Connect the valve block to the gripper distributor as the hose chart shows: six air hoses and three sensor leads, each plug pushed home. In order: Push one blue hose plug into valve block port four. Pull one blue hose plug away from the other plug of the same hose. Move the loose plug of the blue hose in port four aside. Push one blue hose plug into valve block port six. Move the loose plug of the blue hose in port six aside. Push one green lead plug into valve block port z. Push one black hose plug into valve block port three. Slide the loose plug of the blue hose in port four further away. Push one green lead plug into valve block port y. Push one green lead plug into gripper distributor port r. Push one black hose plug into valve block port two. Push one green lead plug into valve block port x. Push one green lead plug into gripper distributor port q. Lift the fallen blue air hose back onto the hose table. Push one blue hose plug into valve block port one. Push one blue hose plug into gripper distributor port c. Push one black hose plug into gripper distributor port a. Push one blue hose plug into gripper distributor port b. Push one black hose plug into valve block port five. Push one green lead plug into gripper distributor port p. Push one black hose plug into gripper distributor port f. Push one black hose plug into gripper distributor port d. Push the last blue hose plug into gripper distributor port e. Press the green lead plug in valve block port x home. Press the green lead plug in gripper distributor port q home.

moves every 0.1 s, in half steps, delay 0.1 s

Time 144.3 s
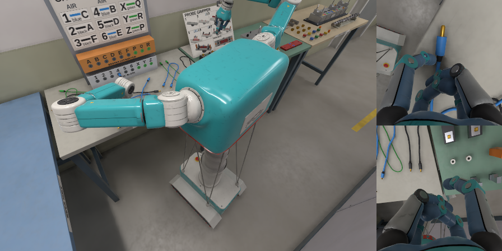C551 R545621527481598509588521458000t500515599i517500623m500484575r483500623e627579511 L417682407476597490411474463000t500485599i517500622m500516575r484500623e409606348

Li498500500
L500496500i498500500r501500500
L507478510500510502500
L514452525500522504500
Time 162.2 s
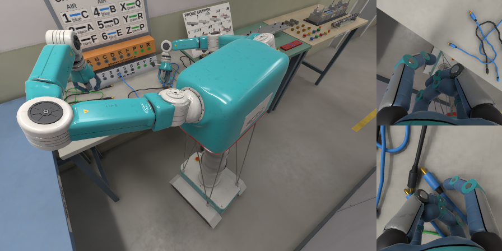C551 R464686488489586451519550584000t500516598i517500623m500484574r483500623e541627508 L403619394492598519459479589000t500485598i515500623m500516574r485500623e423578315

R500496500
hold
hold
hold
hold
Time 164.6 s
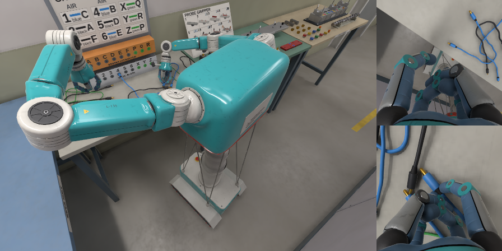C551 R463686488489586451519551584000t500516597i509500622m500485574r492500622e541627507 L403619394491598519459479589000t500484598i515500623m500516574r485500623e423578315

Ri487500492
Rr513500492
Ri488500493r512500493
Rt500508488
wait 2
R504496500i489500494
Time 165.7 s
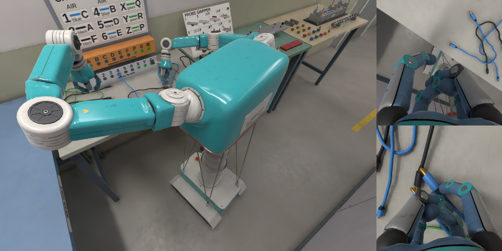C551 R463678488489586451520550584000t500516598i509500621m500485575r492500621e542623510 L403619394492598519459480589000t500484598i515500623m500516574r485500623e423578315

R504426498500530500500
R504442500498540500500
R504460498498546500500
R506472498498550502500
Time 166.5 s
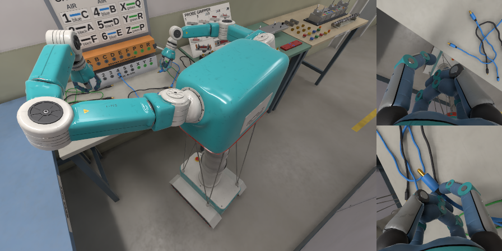C551 R464660487459585466565553554000t500516598i509500621m500485574r492500621e558615520 L403619394492598519459480589000t500484598i515500623m500516574r485500623e423578315

R502484498498526502500
R502492498500514500500
hold
hold
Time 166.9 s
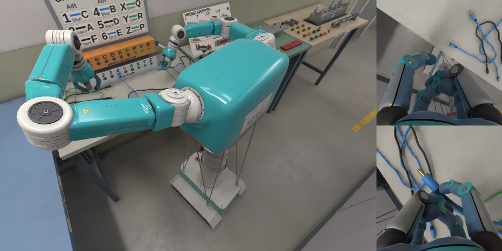C551 R464658487454584471571554545000t500516598i509500621m500485575r492500621e559613521 L403620394492598519459480589000t500484598i515500623m500516574r485500623e423578315

hold
hold
B500500507
B500500522
B500500540
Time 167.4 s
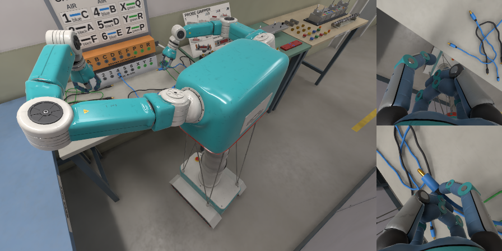C551 R463659487455584471571554546000t500516598i509500621m500485574r492500621e559613521 L403620393491598519459480589000t500484597i515500623m500516574r485500623e423578314

R500496494 L502496494 B500501553
L500498496 B500503560
B500505563
L502498498 B500507560
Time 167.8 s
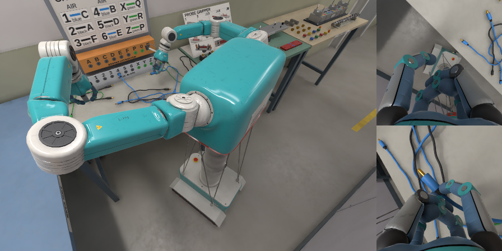C551 R449659473460584464562554557000t500516598i509500621m500485574r492500621e535613523 L406619370488598517445479581000t500484598i515500623m500516574r485500623e442578294

B500509550
B501511536
L500498502 B501513520
L498498502
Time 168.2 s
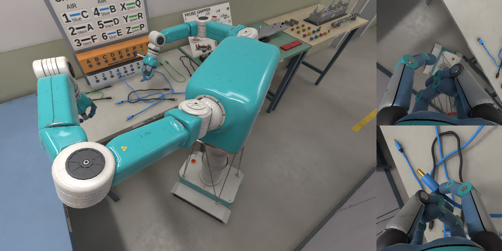C551 R441658462465584459554554564000t500516598i509500621m500485575r492500621e522613522 L411619354486598515435479573000t500484598i515500623m500516574r485500623e454578284

R504496502 L502496504
hold
hold
R502498500
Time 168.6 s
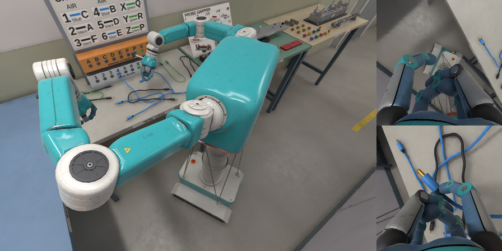C551 R440659461466584459554554565000t500516598i509500621m500485574r492500621e521613522 L411619353486598515434480572000t500484598i515500623m500516574r485500623e455578284

hold
hold
R502496500498502502500 B500500500
R500496506489512511500
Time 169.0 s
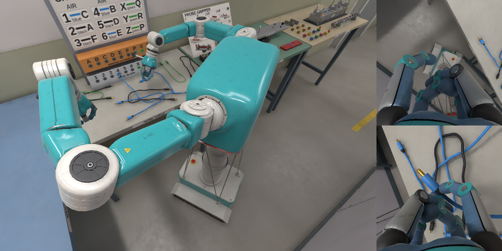C551 R440659461466584459554554565000t500516598i509500621m500484574r492500621e521613522 L411619353486598515434480572000t500484598i515500623m500516574r485500623e455578284

R501496508481522517500
R495494516487534515500
R489492519494542506500
R489490517498546502500 L500498500
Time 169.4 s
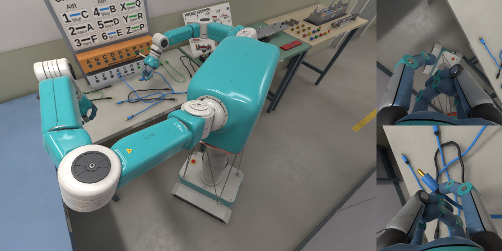C551 R440658463451576458557564551000t500516598i509500621m500485574r492500621e527616526 L412619353486598515434480572000t500484597i515500623m500516574r485500623e455578284

R491488517500548500500
R489490519502548500500
R487490517500548500500
R487488517500548500500
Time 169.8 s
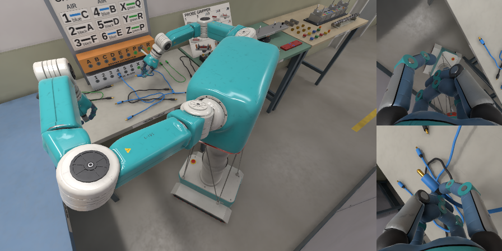C551 R436656468438576479572565524000t500516598i509500621m500485574r492500621e525616525 L411619353486598515434480572000t500484598i515500623m500516574r485500623e455578284

R489488519500548500500
R489490517500548500500
R487490517502548500500
R487490517502548500500
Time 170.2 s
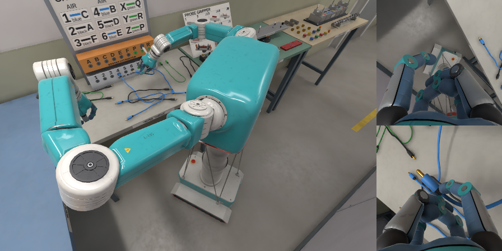C551 R433654473435576502576565497000t500516598i509500621m500485574r492500621e520616521 L411619353486598515434479572000t500484598i515500623m500516574r485500623e455578284

R487490517500548500500
R487488517500546502500
R485488517502546502500
R485490517502548500500
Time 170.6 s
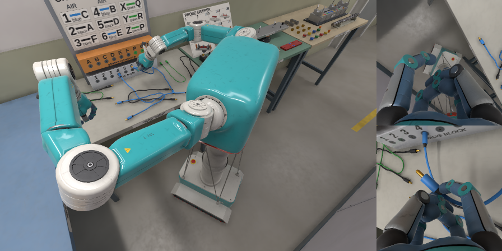C551 R430652477439575525569566471000t500516598i509500621m500485574r492500621e513616514 L411619353486598515434480572000t500484598i515500623m500516574r485500623e454578284

R485490515500548500500
R485490517500548500500
R483496517500546500500 L504496498
R482514521500544500500e467486456
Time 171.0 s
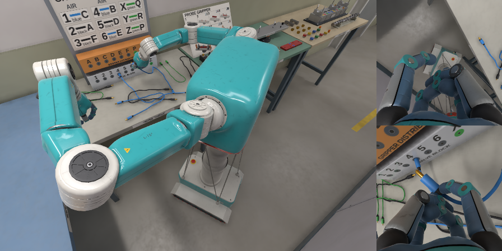C551 R427651481451576543557566450000t500516598i509500621m500485574r492500621e507616508 L411619353486598515434480572000t500484598i515500623m500516574r485500623e454578284

R480536528500540498500e473492460 L502498498
R478558530492526495500
R482574527483510491500
R486570527485500491500
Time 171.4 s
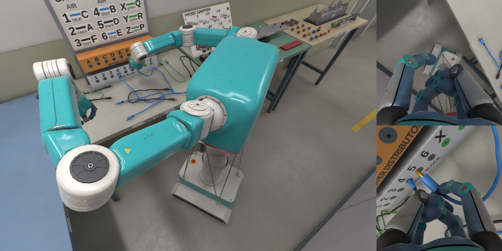C551 R422662488467579552542561433000t500516598i509500621m500485574r492500621e502618498 L411620353486598515434480572000t500484597i515500623m500516574r485500623e455578284

R488556525490498495500
R491536515494500498500
R495520510
R498506506500500500500
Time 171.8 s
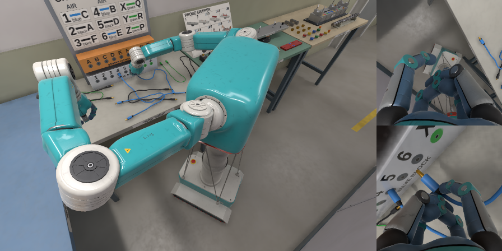C551 R419673492471584546545555429000t500516597i509500621m500485574r492500621e502621497 L411619353486598515434479572000t500484598i515500623m500516574r485500623e455578284

hold
hold
hold
hold
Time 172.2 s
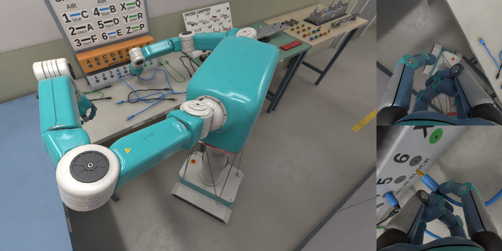C551 R419674493471584546545555429000t500516598i509500621m500485574r492500621e502622497 L411619353486598515434479572000t500484598i515500623m500516574r485500623e455578284

R500498500498502500500
R498500502496504498500
R496502504496506496500
R494502506496508496500
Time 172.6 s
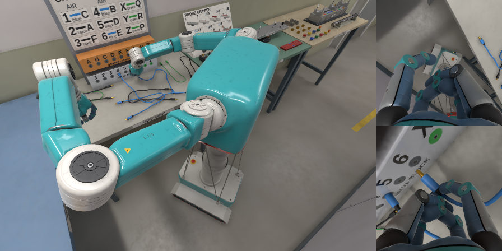C551 R418675493473585545544553427000t500516598i509500621m500485574r492500621e501622495 L411619353486598515434480572000t500484598i515500623m500516574r485500623e455578284

R494502506496508498500
R494502506496506498500
R495500508498504500500
R495496508
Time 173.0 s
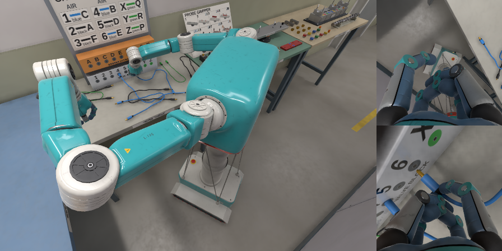C551 R417676495477587544541550424000t500516598i509500621m500485574r492500621e499621492 L411619353486598515434480572000t500484598i515500623m500516574r485500623e455578284

R496494506
R498490504
R498488504
R498490506
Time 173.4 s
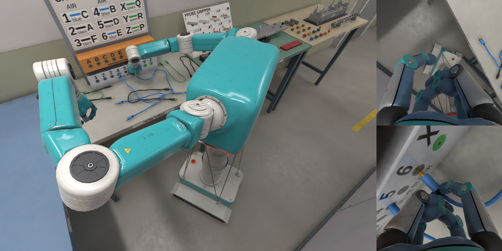C551 R416675496476587544541550424000t500516598i509500621m500485574r492500621e499621491 L411619353486598515434479572000t500484597i515500623m500516574r485500623e455578284

R498492504
R498494504
hold
hold
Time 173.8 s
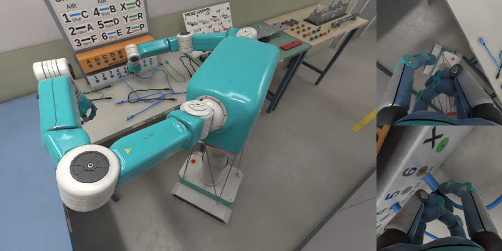C551 R416674497476587544541550424000t500516598i509500621m500484574r492500621e499620491 L411619353486598515434479572000t500484598i515500623m500516574r485500623e455578284

hold
R497498510
R495498516
R493496517
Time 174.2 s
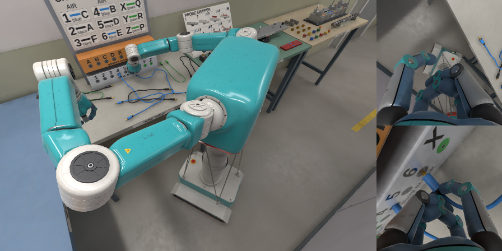C551 R415674498477587544541550423000t500516598i509500621m500485574r492500621e499620491 L411619353486598515434479572000t500484598i515500623m500516574r485500623e455578284

R493496519
R492498521m500498504
R492498523
R494498521
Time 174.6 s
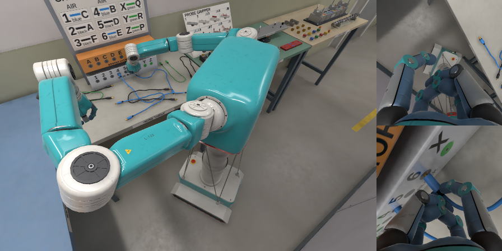C551 R414674499477587544541549423000t500516598i510500621m500485574r493500620e498619489 L412619353486598515434479572000t500484598i515500623m500516574r485500623e455578284

Rr511500494
R501496510
R504498504
R504498500
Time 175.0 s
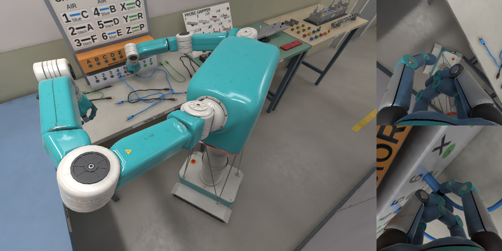C551 R414674499477587544541550423000t500516597i510500621m500485574r492500621e498619490 L411619353486598515434479572000t500484598i515500623m500516574r485500623e455578284

R506498498
R506498498
hold
hold
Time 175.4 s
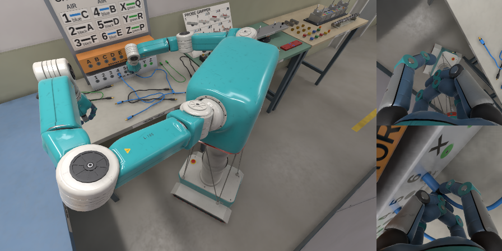C551 R415674499476586544541550424000t500516597i509500621m500485574r492500621e499620491 L411619353486598515434480572000t500484597i515500623m500516574r485500623e455578284

Ri502500499r497500499
Ri507500500r493500500
hold
Ri507500499r493500499
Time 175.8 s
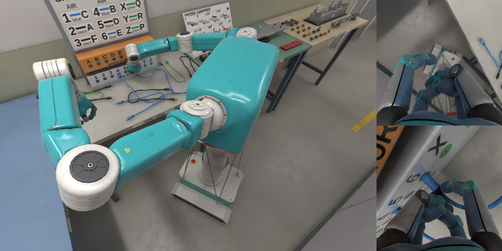C551 R415674499476587544541550424000t500516598i513500621m500485574r488500621e499620491 L411619353486598515434480572000t500484598i515500623m500516574r485500623e455578284

Ri503500501r496500501
Ri500500502r498500502
Ri498500502r501500502
Ri498500502r501500502
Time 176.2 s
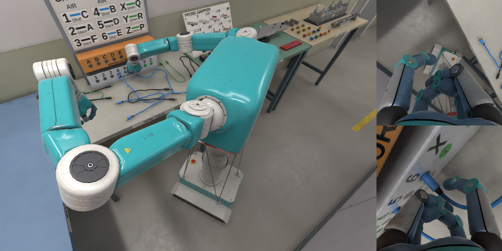C551 R415674499476587544541550424000t500516598i517500622m500484574r483500622e499620491 L411619353486598515434480572000t500484598i515500623m500516574r485500623e455578284

Ri499500501
hold
Rr501500500
hold
R502496498
R508494497500490500500
R516492495500480500500
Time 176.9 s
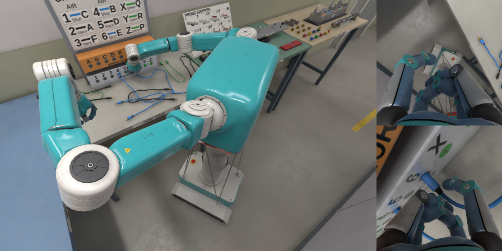C551 R415674499476587544541550424000t500516598i515500623m500484574r485500623e499620491 L411619353486598515434480572000t500484598i515500623m500516574r485500623e455578284

R526488494500466500500
R533484491500452500500
R541486491500444500500
R543490489498442500500
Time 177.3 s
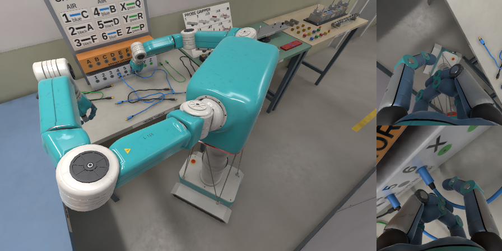C551 R419672497466586537558550436000t500516598i515500623m500484573r485500623e506620504 L411620353486598515434480572000t500484597i515500623m500516574r485500623e455578284

R541490487498442498500
R541492489500442500500
R541494489500444500500
R541494489498444500500
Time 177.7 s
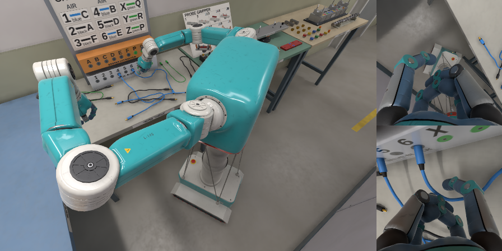C551 R428670494454587519580550467000t500516597i515500623m500485574r485500623e518620518 L411620353486598515434480572000t500484598i515500623m500516574r485500623e455578284

R541494487498442500500
R541494489500442500500
R541494489500442500500
R539494489498442500500 Lm500501505
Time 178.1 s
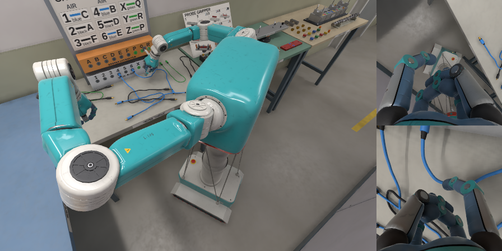C551 R438670491450587495586550509000t500516598i515500623m500484574r485500623e531619528 L411619353486598515434480572000t500484598i515500623m500516574r485500623e455578284

R539496489498442500500
R539496487500442500500
R537494487500442500500
R537494487500442500500
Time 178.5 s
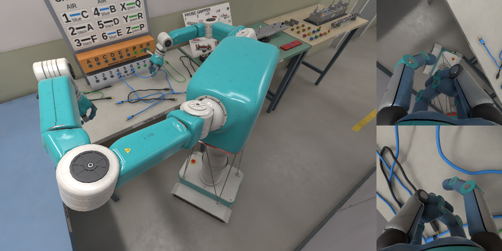C551 R446669489456586476577550540000t500516597i515500623m500484574r485500623e536618531 L411619353486598515434480572000t500484597i515500623m500516574r485500623e455578284

R537494489500442500500
R539494487500440500500
R537494487500440500500
R537494487498442500500
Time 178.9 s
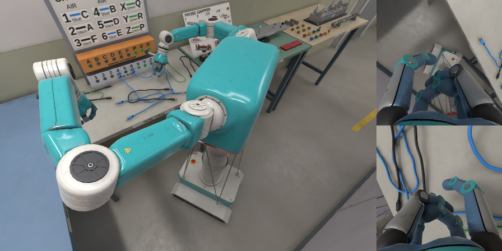C551 R455669485472587458548550572000t500516598i515500623m500484574r485500623e539618532 L411619353486598515434479572000t500484598i515500623m500516574r485500623e455578284

R537496485498442500500
R537496485500442500500
R537494485500442500500
R537494485500442500500
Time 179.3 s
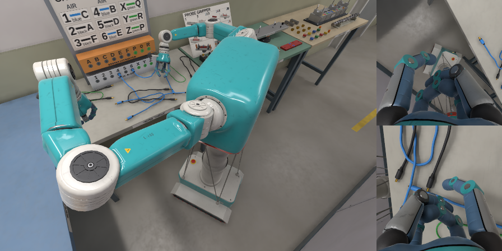C551 R464668482493586450513550585000t500516598i515500623m500484573r485500623e537619531 L411619353486598515434479572000t500484597i515500623m500515574r485500623e455578284

R537500483500442500500
R535510481500446500500
R529532480500460500500
R521548480500476500500
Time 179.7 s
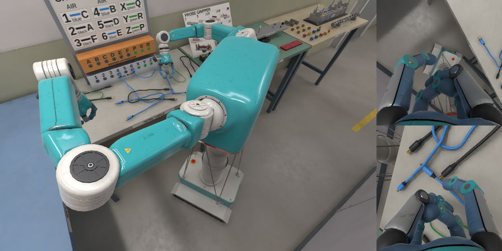C551 R472670479513586451478550584000t500516598i515500623m500485574r485500623e534621529 L411619353486598515434479572000t500484598i515500623m500516574r485500623e455578284

R513544485500488500500
R505530490
R504516494
Lm500501505
